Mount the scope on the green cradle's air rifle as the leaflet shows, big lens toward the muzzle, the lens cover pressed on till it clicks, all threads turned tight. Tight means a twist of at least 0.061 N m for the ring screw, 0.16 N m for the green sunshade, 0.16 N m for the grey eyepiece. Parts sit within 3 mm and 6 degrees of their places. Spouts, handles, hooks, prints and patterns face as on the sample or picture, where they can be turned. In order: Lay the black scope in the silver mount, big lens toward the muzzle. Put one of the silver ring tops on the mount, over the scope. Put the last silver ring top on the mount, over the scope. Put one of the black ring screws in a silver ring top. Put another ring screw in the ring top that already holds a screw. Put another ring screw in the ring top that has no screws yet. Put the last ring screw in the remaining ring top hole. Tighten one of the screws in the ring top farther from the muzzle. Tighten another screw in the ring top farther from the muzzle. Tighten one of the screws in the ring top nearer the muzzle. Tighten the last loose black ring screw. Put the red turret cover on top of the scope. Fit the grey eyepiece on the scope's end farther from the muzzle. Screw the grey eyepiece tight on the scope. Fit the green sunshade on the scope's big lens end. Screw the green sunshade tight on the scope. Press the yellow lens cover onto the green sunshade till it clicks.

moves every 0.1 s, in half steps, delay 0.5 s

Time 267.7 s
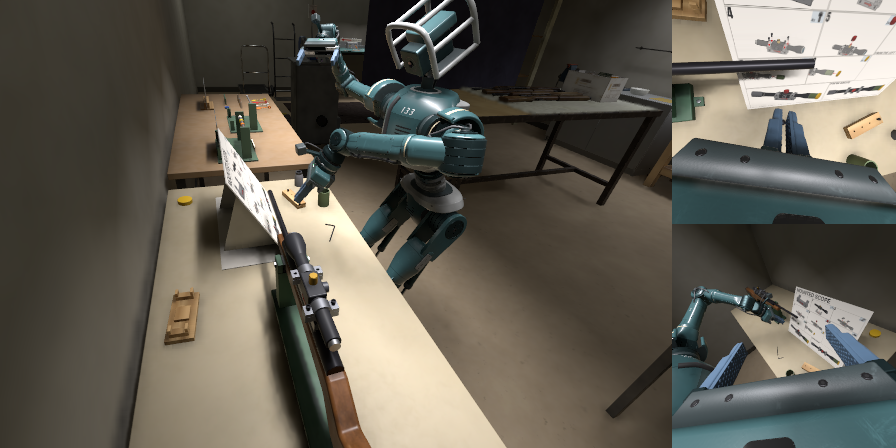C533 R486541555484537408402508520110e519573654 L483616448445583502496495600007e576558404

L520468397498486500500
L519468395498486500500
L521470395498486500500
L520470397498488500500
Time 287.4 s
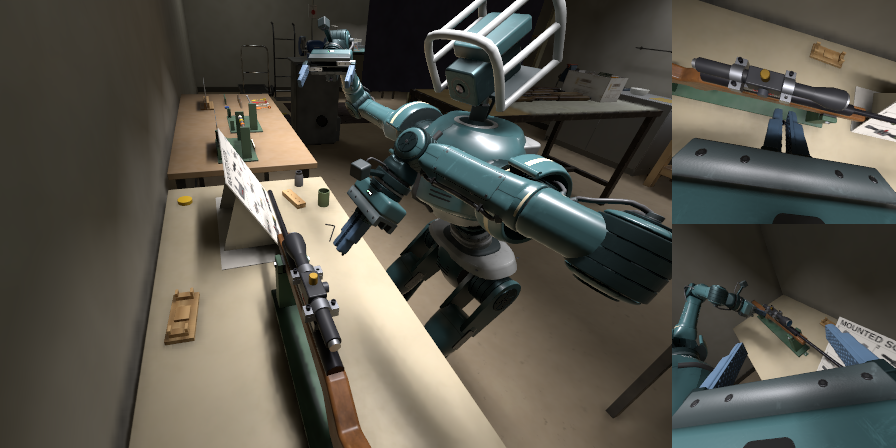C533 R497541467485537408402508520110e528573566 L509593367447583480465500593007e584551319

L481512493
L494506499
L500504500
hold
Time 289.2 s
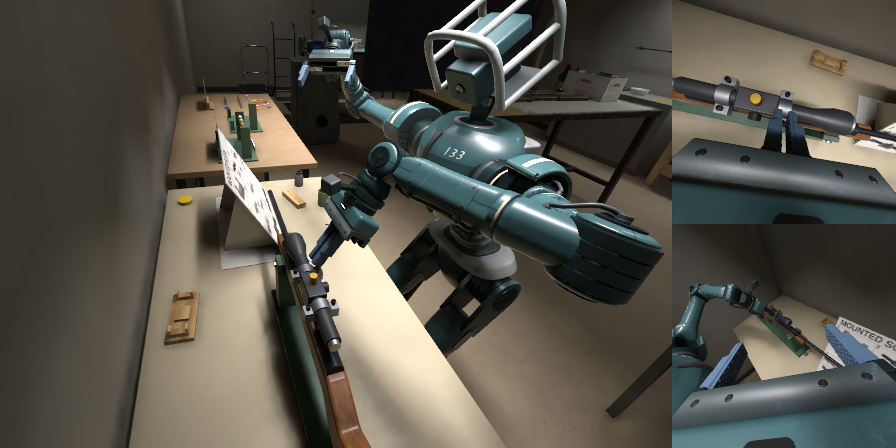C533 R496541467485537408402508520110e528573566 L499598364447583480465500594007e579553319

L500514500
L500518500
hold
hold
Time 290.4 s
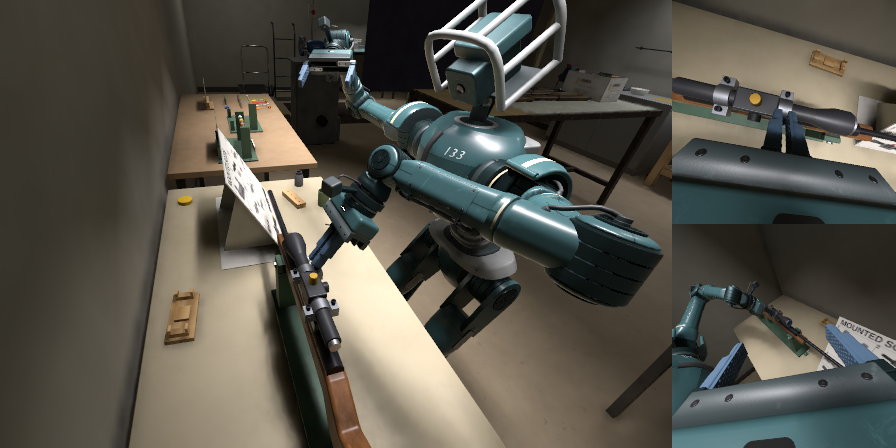C533 R496541467485537408402508520110e528573566 L499599363447582480465500594007e579553319

L500510500
L500514500
L500516500
hold
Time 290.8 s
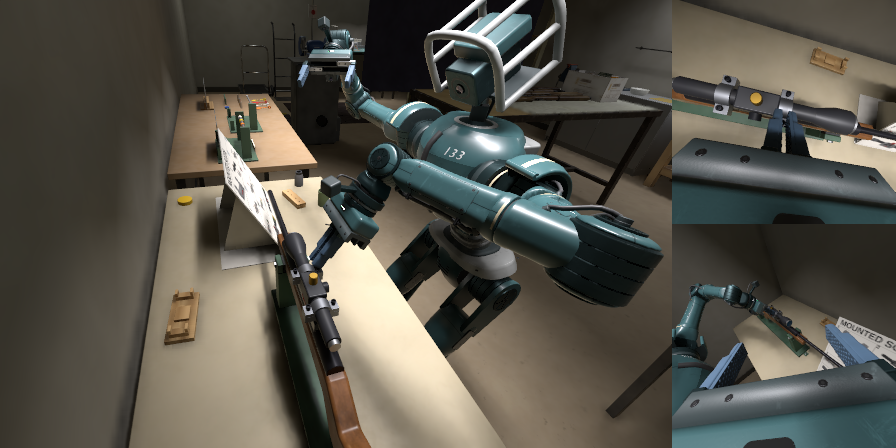C533 R496541467485537408402508520110e528573566 L499599363448583480465500594007e579553319

L500518500
hold
hold
L502512502
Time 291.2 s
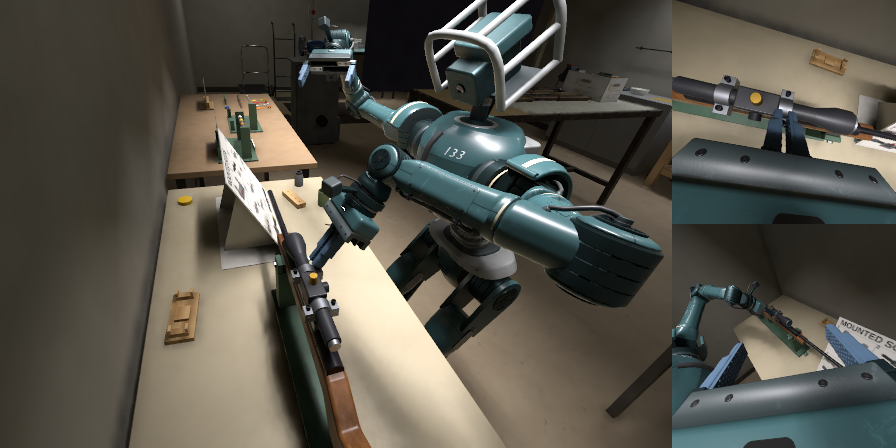C533 R497541467485537408402508520110e528573566 L499599363447582480465500594007e579554319

L502506502
L502500502
L502496502
L500498502
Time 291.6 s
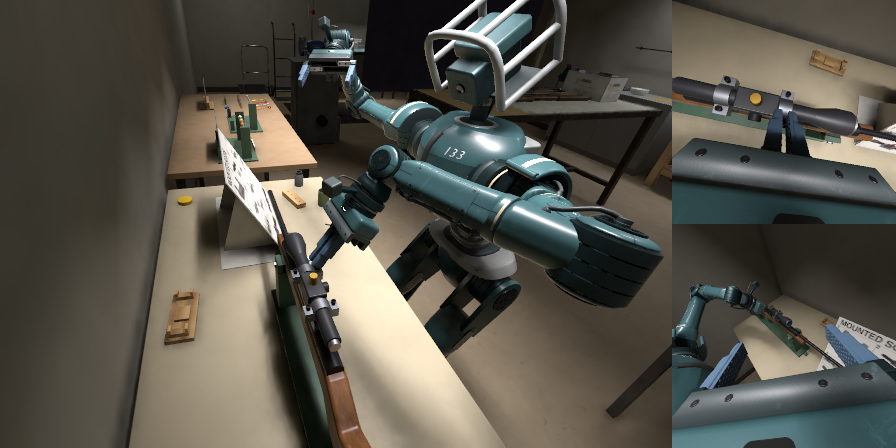C533 R497541467485537408402508520110e528573566 L499599363446582480465500594007e579554319

L498502500
L500508500
L500510500
L500512500
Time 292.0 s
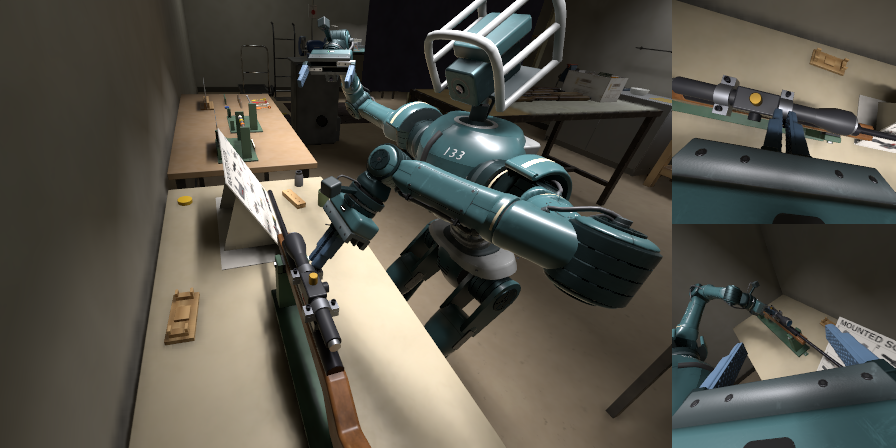C533 R496541467485537408402508520110e528573566 L499599364448583480465500594007e579553319

L500516500
hold
hold
hold
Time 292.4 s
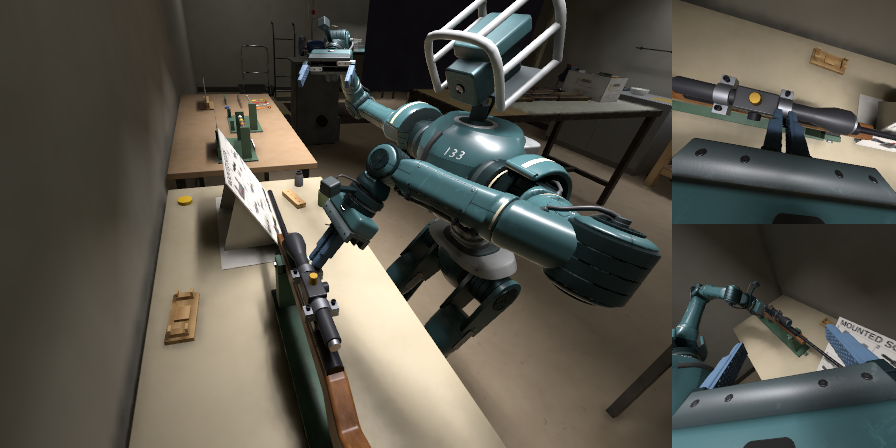C533 R497541467485537408402508520110e528573566 L499599364447583480465500594007e579554319

L502510500
L502506500
L502500500
L502496500
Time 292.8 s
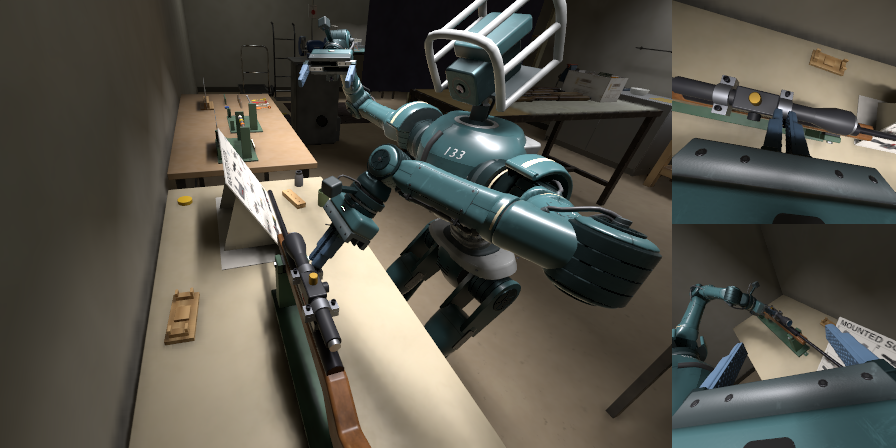C533 R497541467485537408402508520110e528573566 L499599364447582480465500594007e579554319

hold
L500502500
L500508500
L500510498
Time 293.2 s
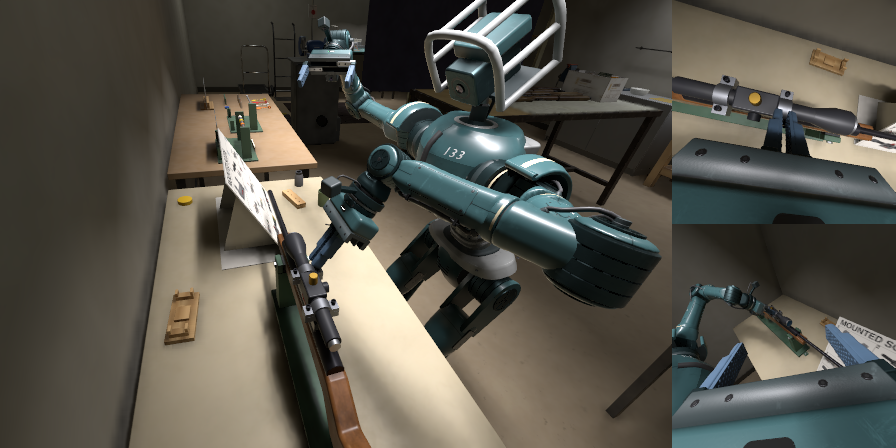C533 R496541467485537408402508520110e528573566 L499599364447583480465500594007e579554319

L500512498
L500516498
hold
L500516500
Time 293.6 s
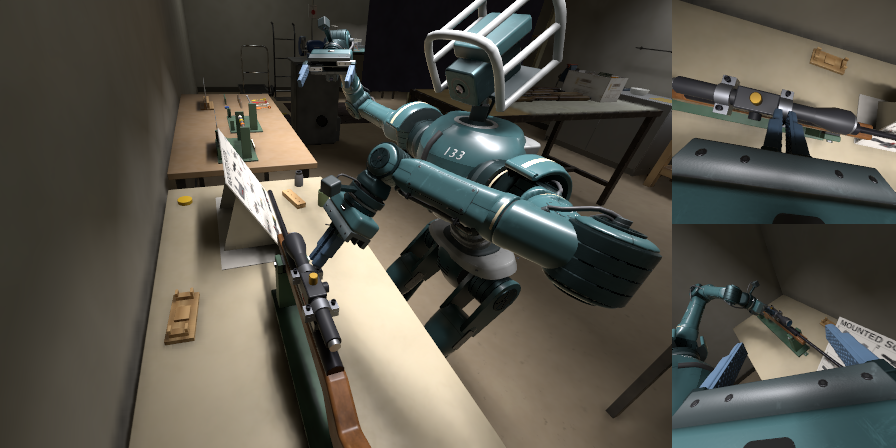C533 R496541467485537408402508520110e528573566 L499599364448583480465500594007e579554319

hold
hold
L502510500
L502504500
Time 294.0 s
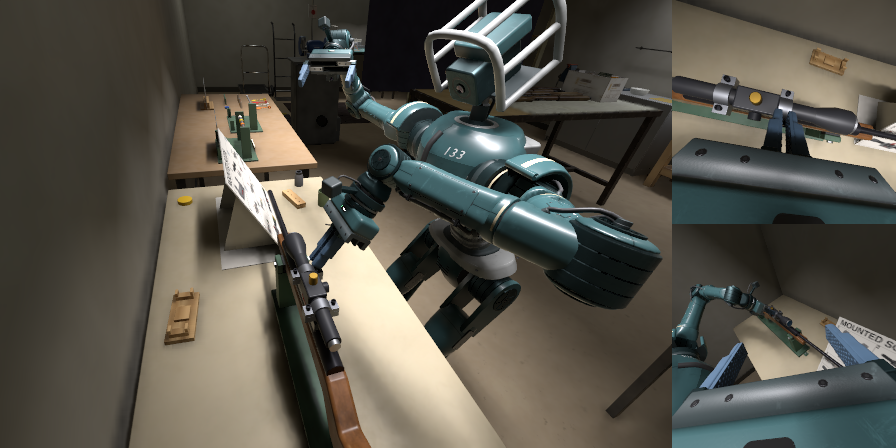C533 R497541467485537408402508520110e528573566 L499599364447582480465500594007e579554319

L502500498
L502496498e502490502
hold
L500502502
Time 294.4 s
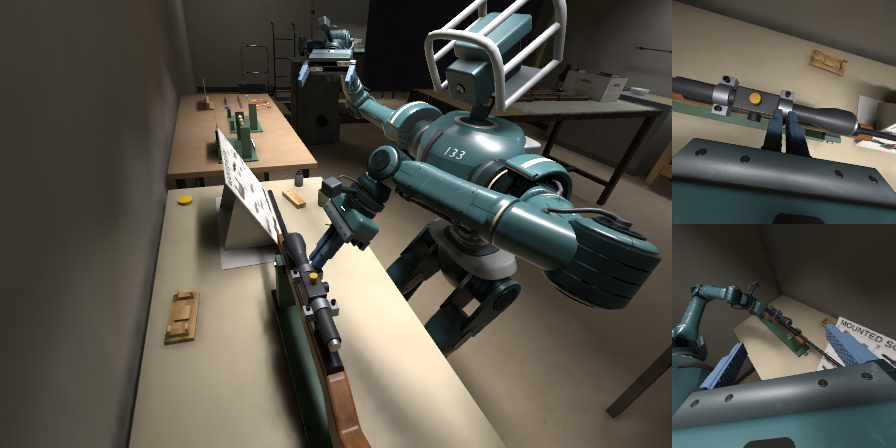C533 R497541467485537408402508520110e528573566 L499599364447582480465500594007e579554319

L500508500
L500510500
L500512500
L500514500
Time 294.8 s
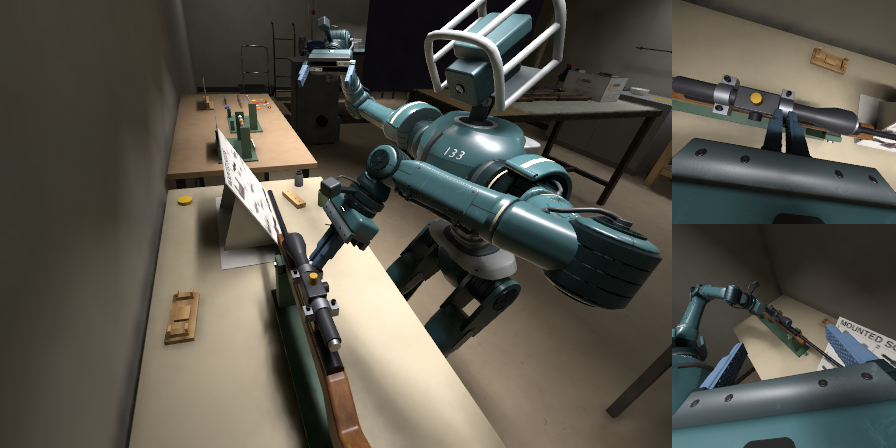C533 R496541467485537408402508520110e529573566 L499598363448583480465500594007e579553319

hold
hold
hold
L502510500
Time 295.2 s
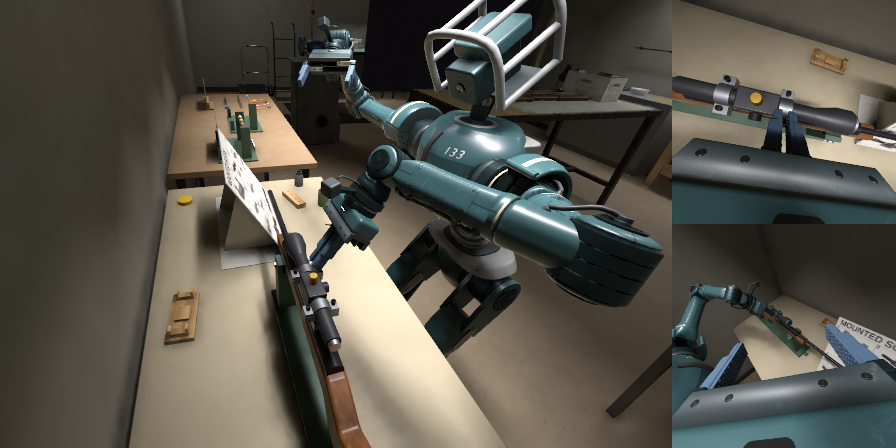C533 R497541467485537408402508520110e529573566 L499599363447583480465500594007e579553319

L502504500
L502498500
L502494500
L500496500
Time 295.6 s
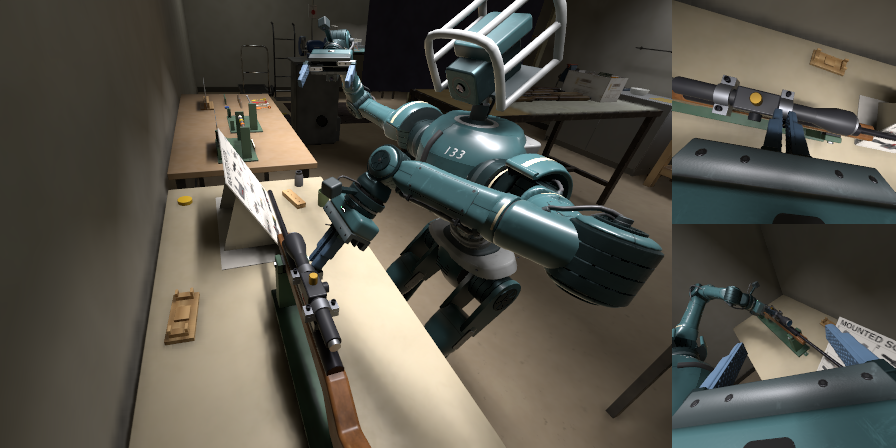C533 R497541467485537408402508520110e529573566 L499599363447582480465500594007e579553319

L500504500
L500508500
L500510500
L500510500
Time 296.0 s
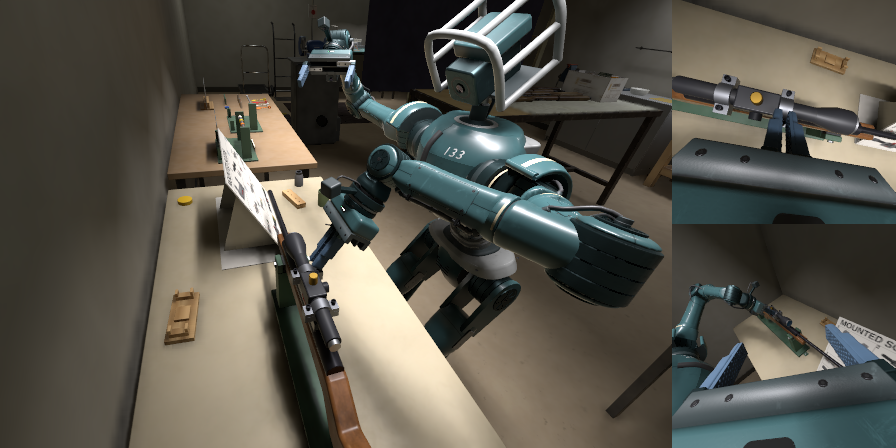C533 R496541467485537408402508520110e529573566 L499599363448583480465500594007e579553319

L500514500
hold
hold
hold
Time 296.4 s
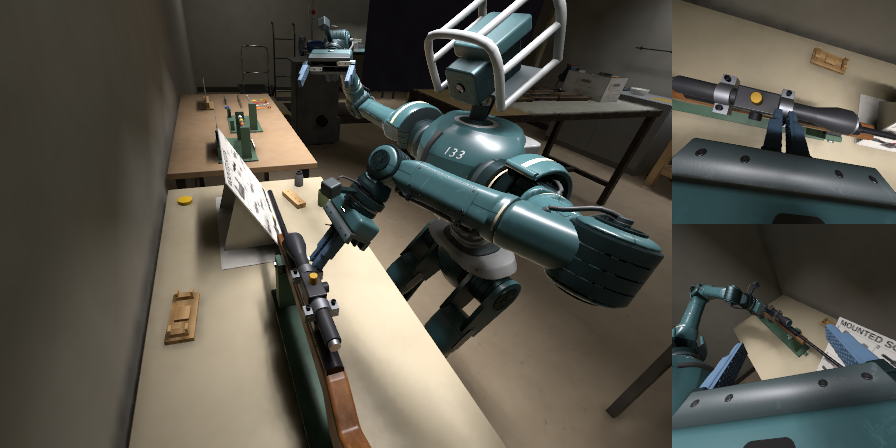C533 R497541467485537408402508520110e529573566 L499599363447583480465500594007e579553319

L502508502
L502502502
L502496502
L502492502
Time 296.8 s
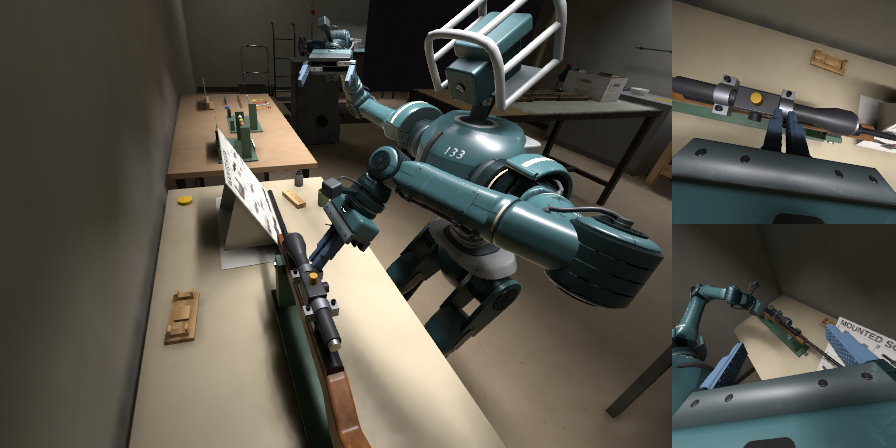C533 R497541467485537408402508520110e529573566 L499599363447582480465500594007e579554319

L500496500
L500504500
L500508500
L500510500
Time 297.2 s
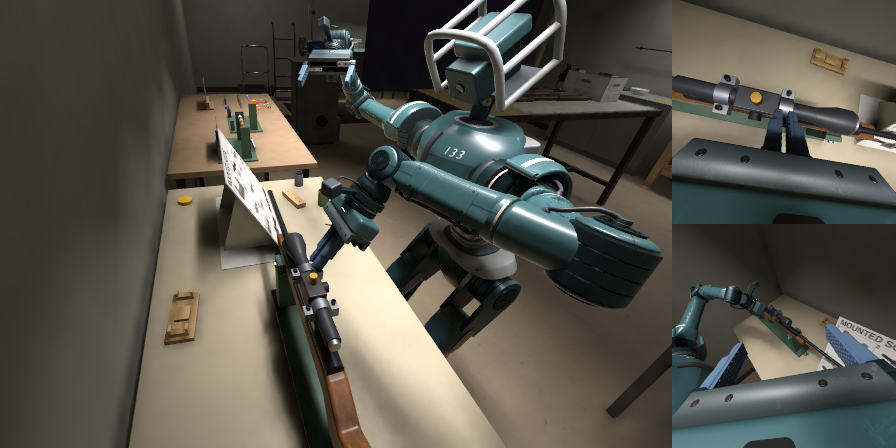C533 R496541467485537408402508520110e529573566 L499599363448583480465500594007e579554319

L500510500
L500508500
hold
hold
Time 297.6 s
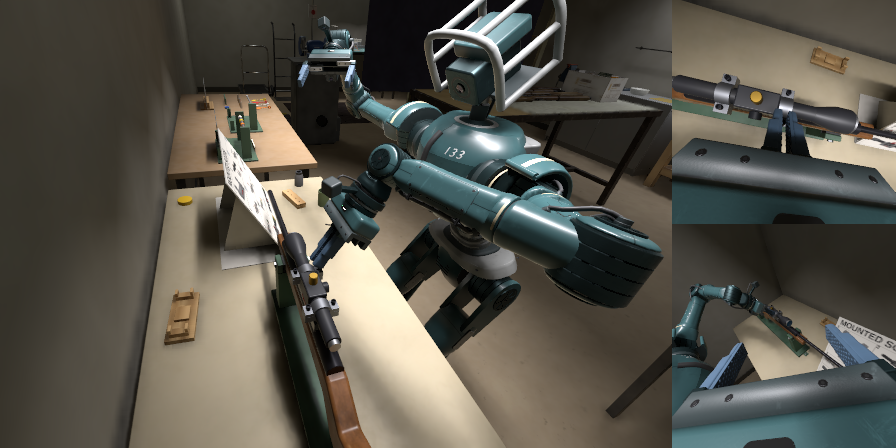C533 R496541467485537408402508520110e529573566 L499599364448583480465500594007e579554319

hold
L498502498500500500510
L498502498500500500507
hold
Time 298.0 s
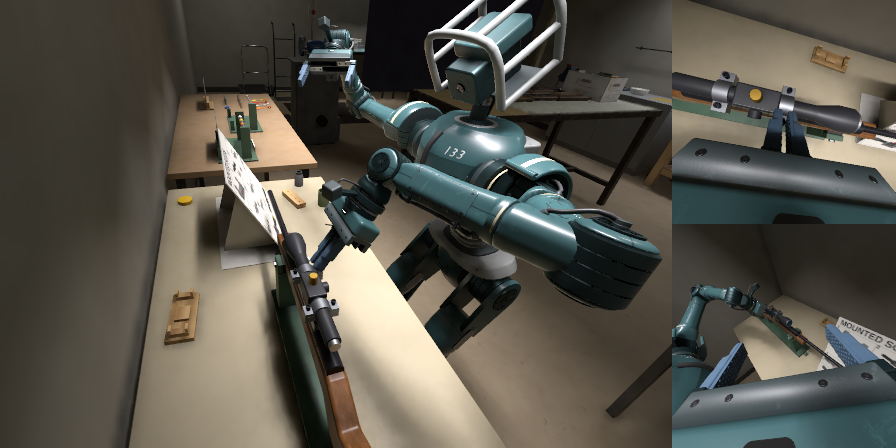C533 R497541467485537408402508520110e529573566 L500601364448583480465500594007e579554319

hold
hold
hold
hold
hold
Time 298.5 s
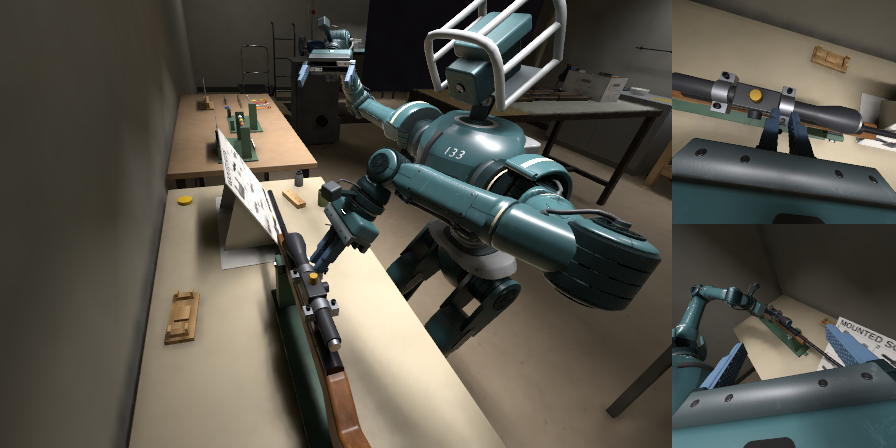C533 R496541467485537408402508520110e529573566 L500601363448583480465500594014e579554319

hold
hold
L500496502
L505488503
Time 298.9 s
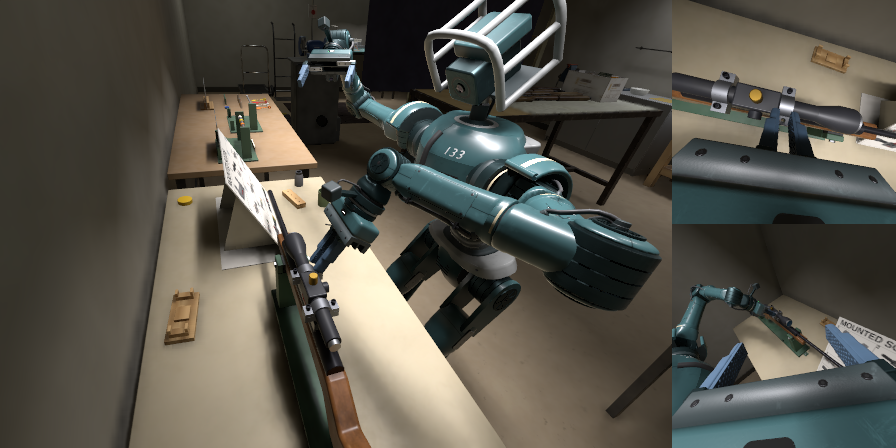C533 R496541467485537408402508520110e529573566 L500601363448583480465500594014e579554319

L509478505
L513476506500500500520
L518492511498500498500
L520516513498498498500
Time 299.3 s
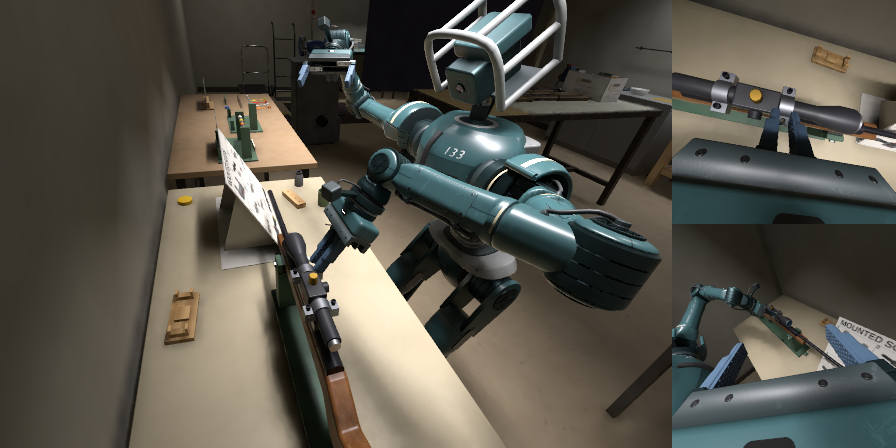C533 R496541467485537408402508520110e529573566 L500601364448583480465500594014e579554319

L518550511498498500500e496506501
L516578510498498502500
L513594508497500507500
L511600506497500509500
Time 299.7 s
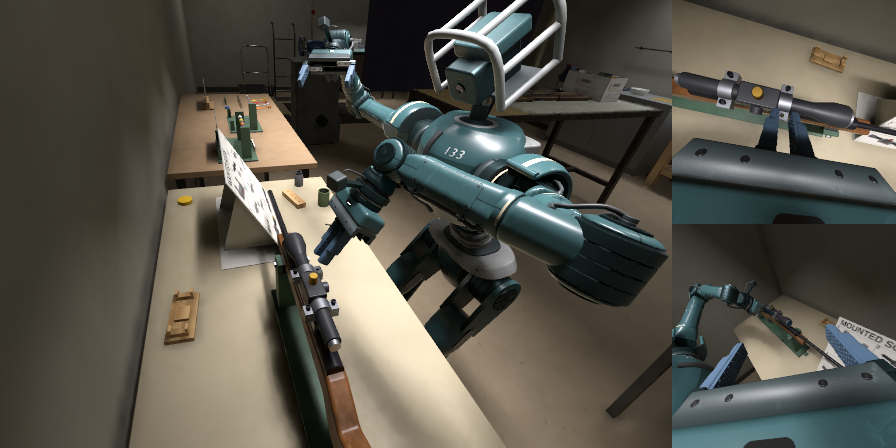C533 R497541467485537408402508520110e529573566 L502597365448583480465501594024e580553319

L509596505498500511500
L509588505498502511500e488546498
L509576505499502508500e490540500
L507566505499500506500e488540500
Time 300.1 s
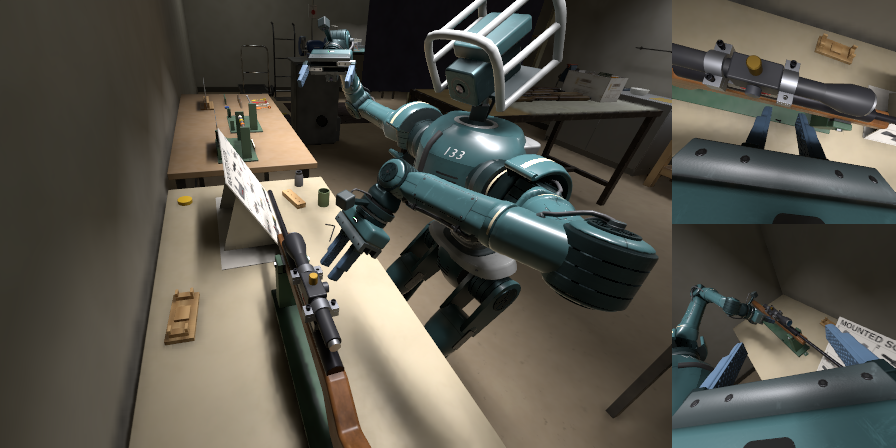C533 R496541467485537408402508520110e528573566 L506612368447582478464502593034e578557319

L505552505499500506500e488534502
L503536504e492522501
L502522502
L502514500
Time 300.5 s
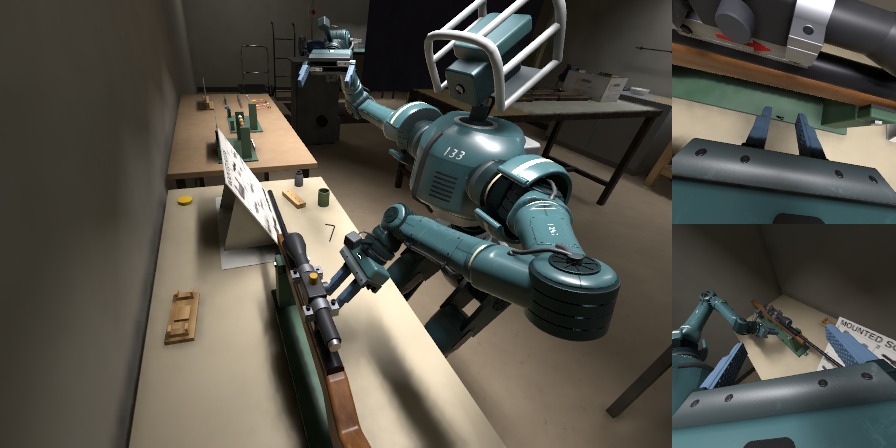C533 R496541467485537408402508520110e528573566 L508632369441577477465501594034e575568318

hold
L500500500500500502500
hold
L500500500
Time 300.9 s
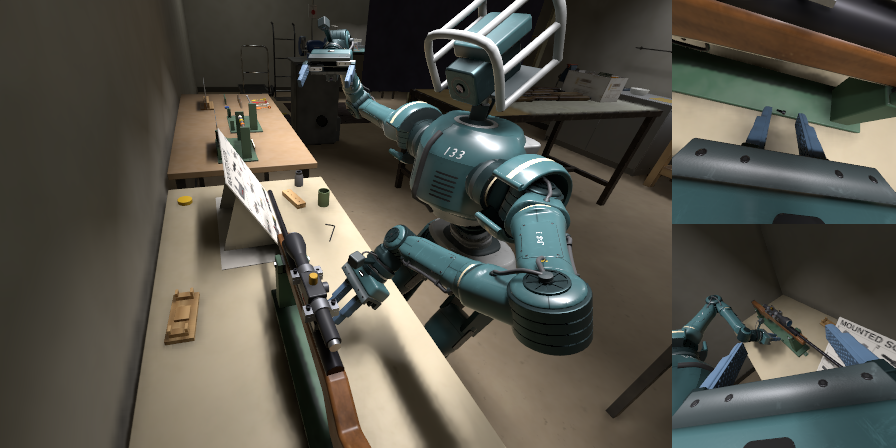C533 R496541467485537408402508520110e529573566 L509641370439575477465500594034e573574318

hold
hold
L496506499500504500496
L491512497498508500500
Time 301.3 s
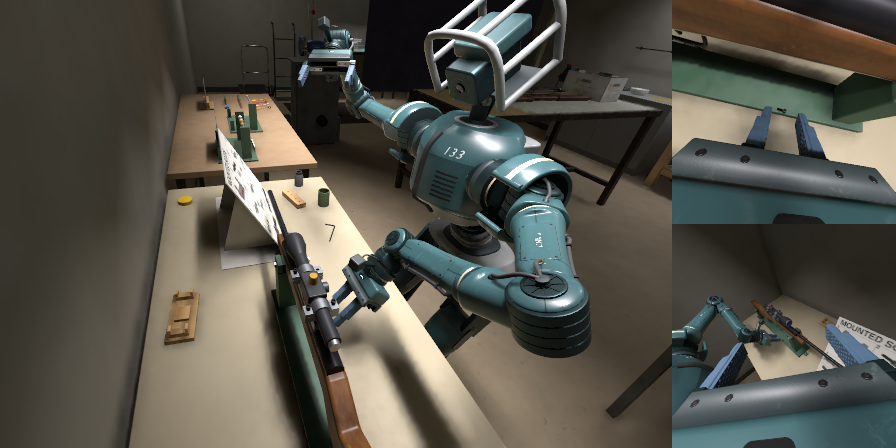C533 R496541467485537408402508520110e529573566 L509641370438575477465500594034e573574318

L485522492498512500496
L480532491500516502497
L480534491500516502500
L483530493500514502500
L485526496500510500500e498504500
L489520498e492504503
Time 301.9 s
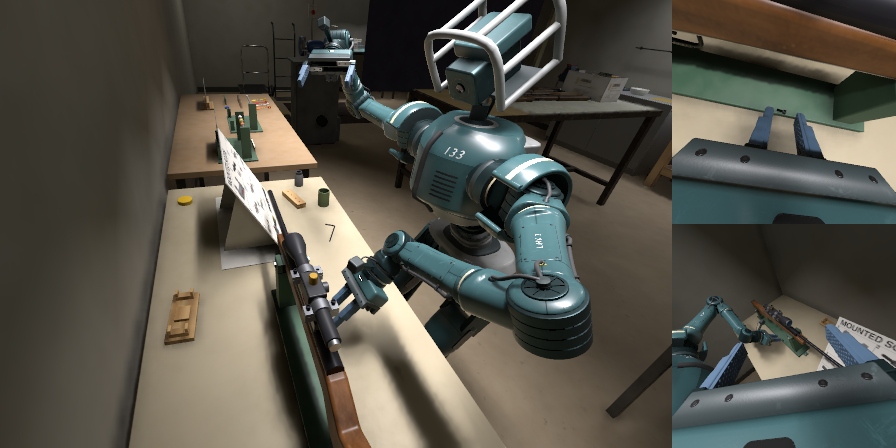C533 R496541467485537408402508520110e529573566 L508643369437575479469501595029e574575318

L494512499e494506503
L498508500e496506503
Le494502503
L498508498500500500496
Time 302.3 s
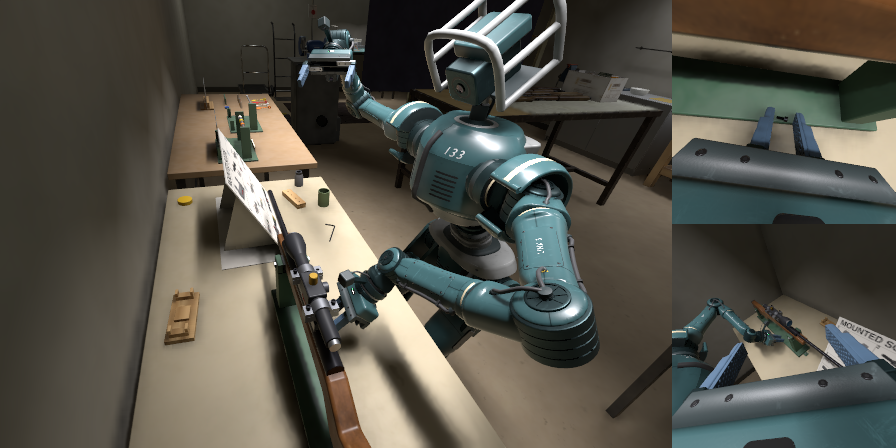C533 R496541467485537408402508520110e528573566 L504651367434574486479500598027e576578317

hold
L498508498500498498496
L498508498500498498496
L499508496500500500496
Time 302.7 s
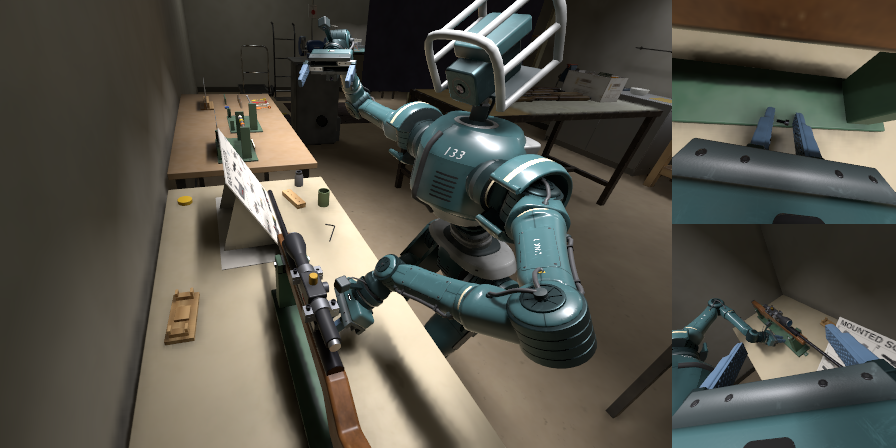C533 R497541467485537408402508520110e529573566 L503652367434574487480500598027e575578318

hold
L499508496500498498496
hold
L499508496500498498496
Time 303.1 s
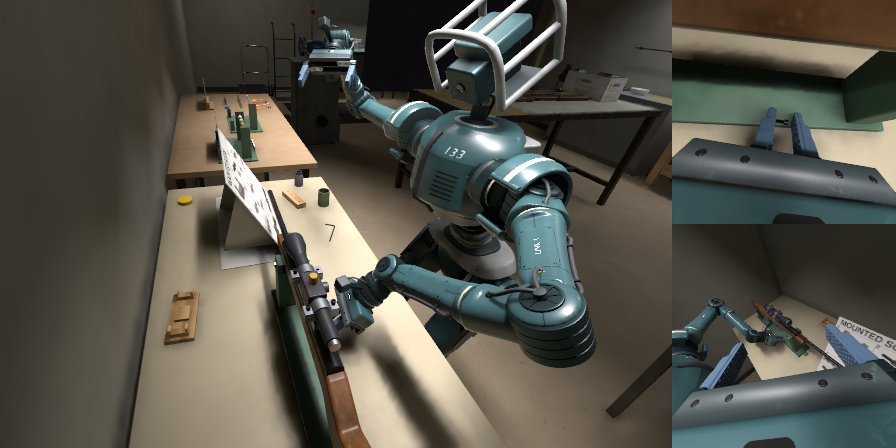C533 R497541467485537408402508520110e529573566 L503652368434574487480500598020e575578318

L499508496500500498505
hold
hold
L501504496
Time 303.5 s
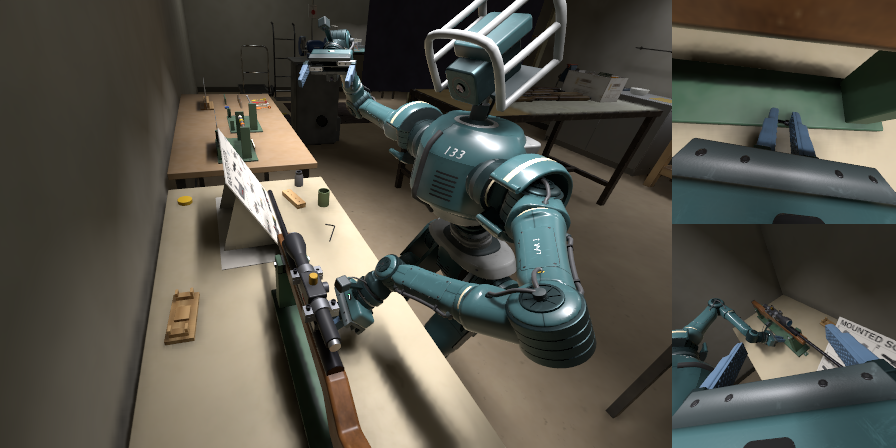C533 R497541467485537408402508520110e529573566 L503652368434574487480500598017e575578318

L504498497
L506488499
L508478501
L508480501
L504488501
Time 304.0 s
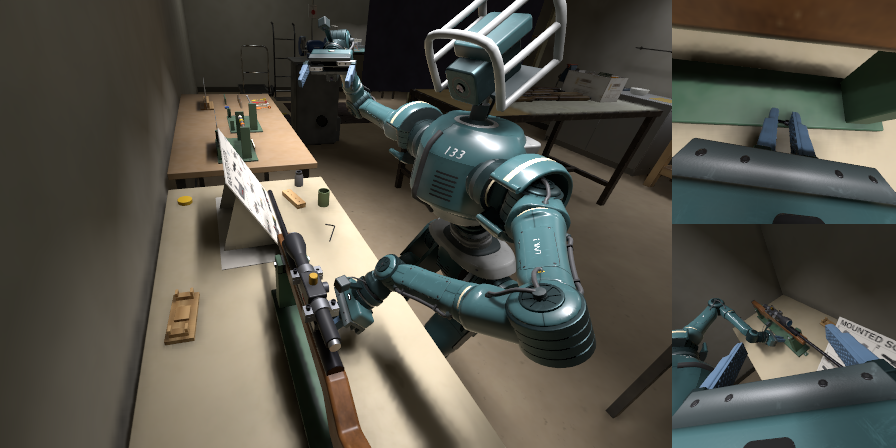C533 R497541467485537408402508520110e529573566 L503652368434574487481500598017e575578318

L502494502
hold
hold
hold
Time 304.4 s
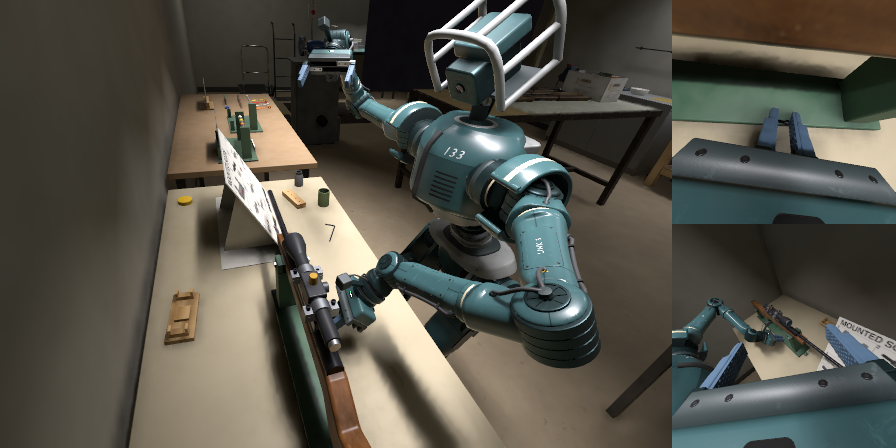C533 R496541467485537408402508520110e529573566 L504649367434574487480500598017e577577317

L504500510
L508498521500502500500
L515498540500506500500e475500510
L522498559500508500500
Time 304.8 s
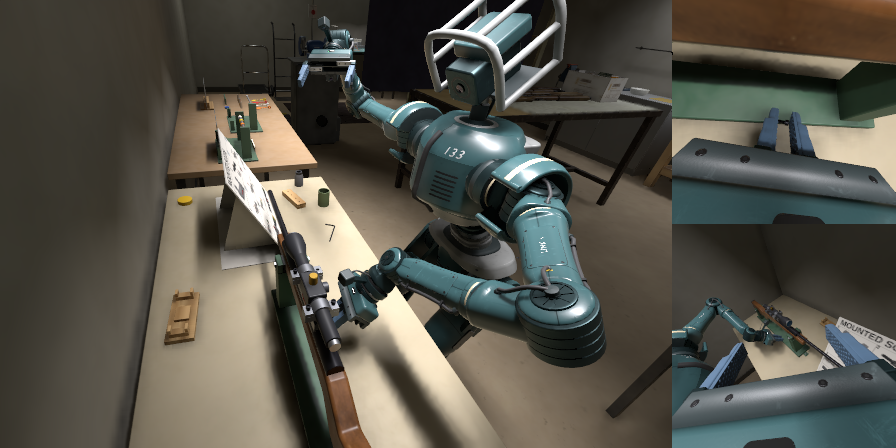C533 R496541467485537408402508520110e529573566 L505648368434574487480500598017e577576317

L526502569500510500500
L526510573500510500500
L524518569500510500500e448528531
L521522563502508500500e441512538
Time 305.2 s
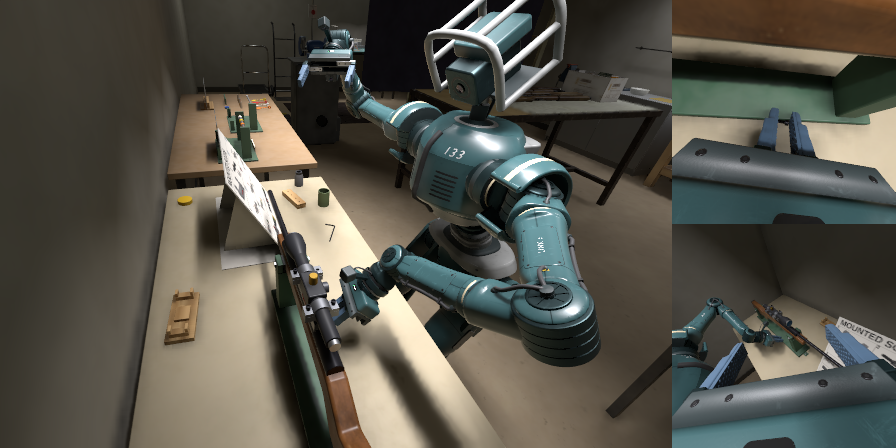C533 R496541467485537408402508520110e528573566 L506648373434574488483500598017e574576318

Re500500500 L519524552502506500500e413450561
L511522533500504500500e389386599
L504520512e405380611
L500516498e439412597
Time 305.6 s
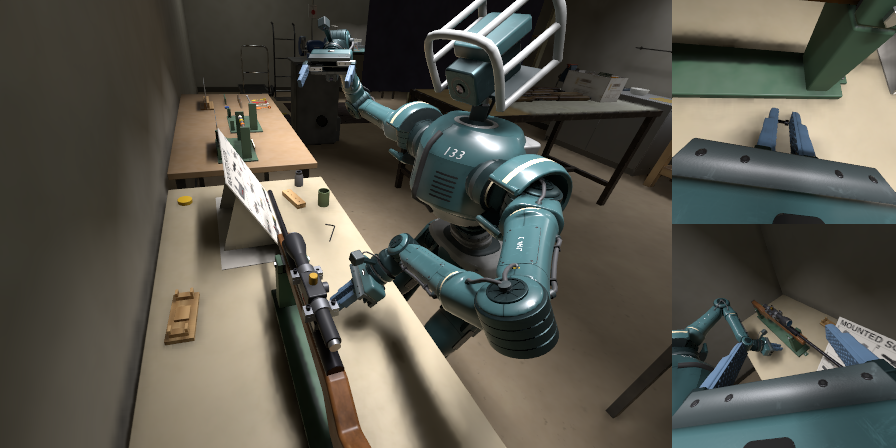C533 R496541467485537408402508520110e528573566 L512650388433574493490501599017e564581323

L499512494500498498500e471458556
L500506498e491492520
L500502502500500498500
L500502502
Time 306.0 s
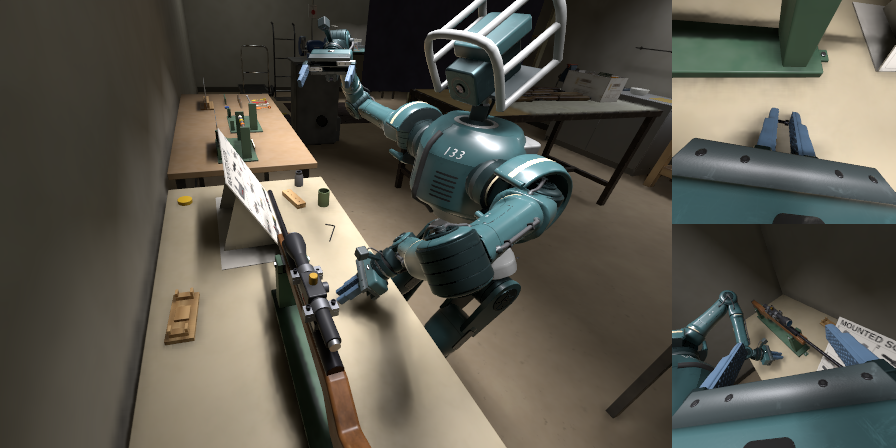C533 R496541467485537408402508520110e528573566 L514654396432574495493500600017e543564342

hold
hold
L500502500500500500510
hold
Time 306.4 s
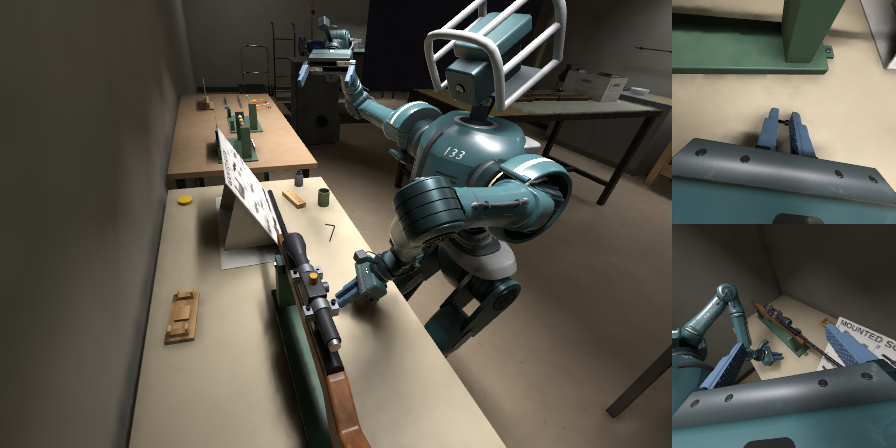C533 R496541467485537408402508520110e528574566 L514656395433574495493501600017e540558349

hold
hold
hold
hold
L500496502
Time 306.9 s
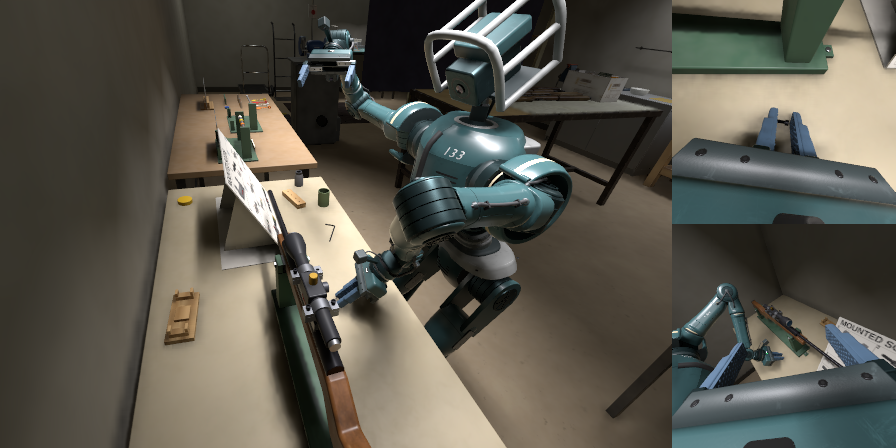C533 R497541467485537408402508520110e528574566 L514656395433574494493501600026e540558349

L505488503
L508476501e514492484
L509464503e523494468
L502452514502498500500e524496472
L490444528502494500503e512492488
L473438543500490498500e495476517
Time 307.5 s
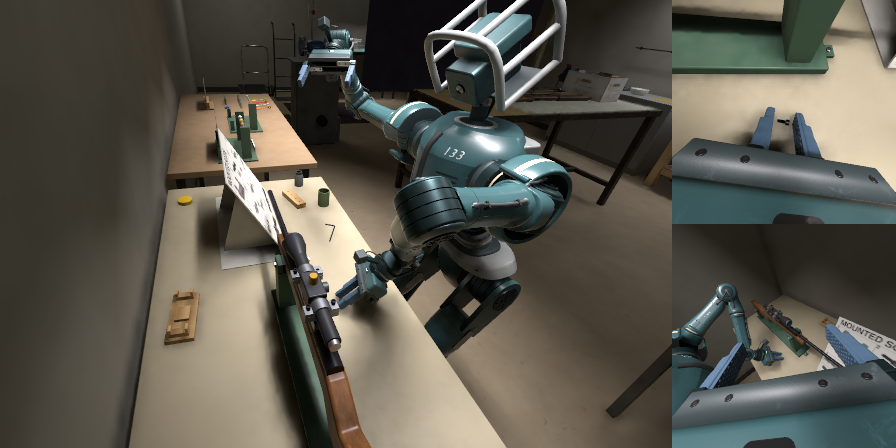C533 R496541467485537408402508520110e528574566 L515655395433574495493501600027e540558349

L460436553501488496500e485460543
L455434558503486493500
L453432556503484493500
L452428553505484493500
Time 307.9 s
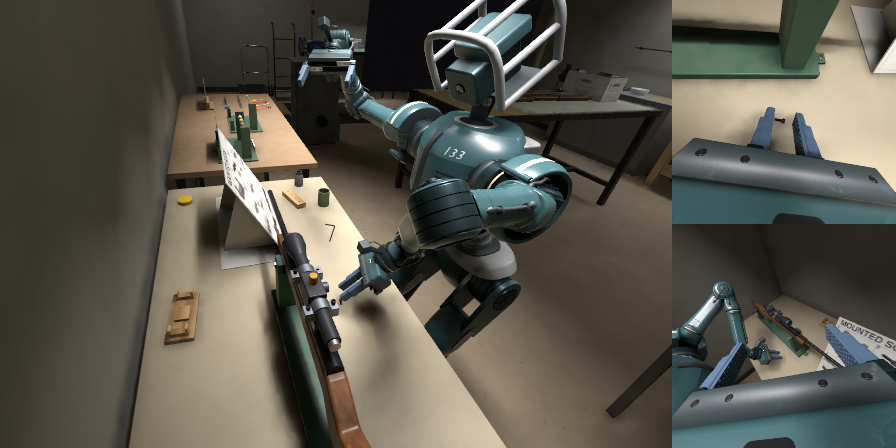C533 R497541467485537408402508520110e528573566 L515646397434575494491500600027e544556344

L453424546505486495500e502460536
L455418536507486495500e510458523
L460412525509488494500
L467408508512490496500
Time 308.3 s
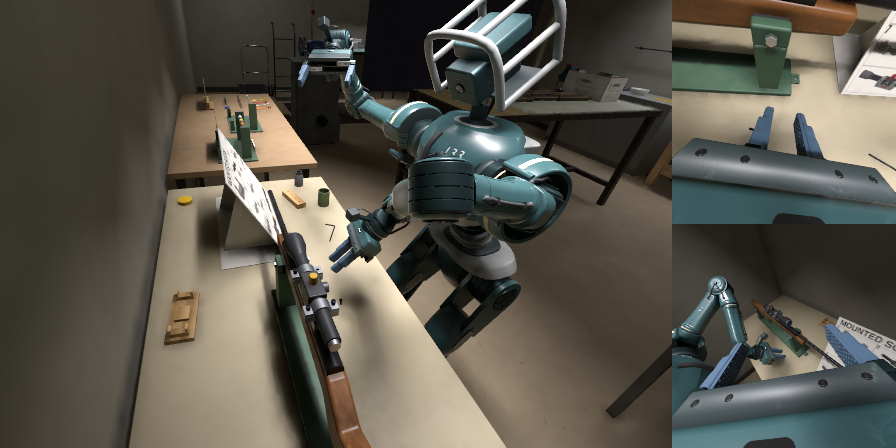C533 R496541467485537408402508520110e528573566 L506632409437577489481499598030e541547354

L472406490513494496500
L480404475516500497500
L486406466518504497500
L491408459518510499500e555494438
